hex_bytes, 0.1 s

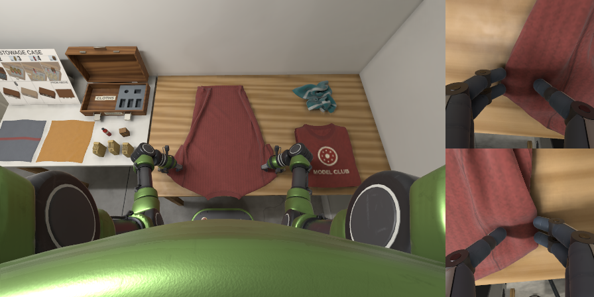R 251 999 285, 2 100 0, 100 -2 0, 35, tips 0 -26 146, 12 26 147, -12 26 147. L -260 999 286, -2 100 0, 100 2 0, 36, tips 0 27 146, 12 -26 147, -12 -26 146. Base. Head 0 68. Camera 1021, 0 93 37, 100 0 0

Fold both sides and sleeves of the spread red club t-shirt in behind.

7FC800805800800800B81800800800800800800800800800800800800800800800B6C800800800800800800800800800800800800800800
